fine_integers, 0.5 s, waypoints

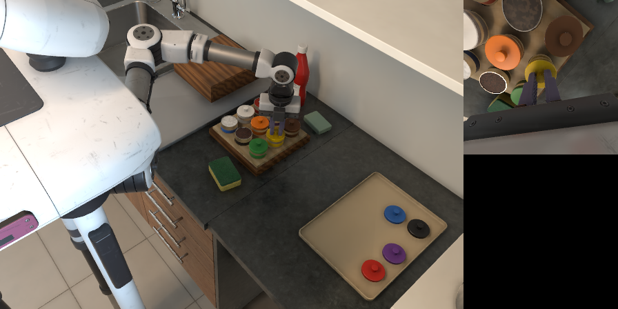R 710 9 86, 0 0 -100, 70 -72 0, 14. Base. Camera 52 -574 951, 43 51 -75, 77 -63 1
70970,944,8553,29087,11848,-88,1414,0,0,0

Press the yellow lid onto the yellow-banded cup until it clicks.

70960,945,8051,29073,11852,-70,3413,-2,2,0
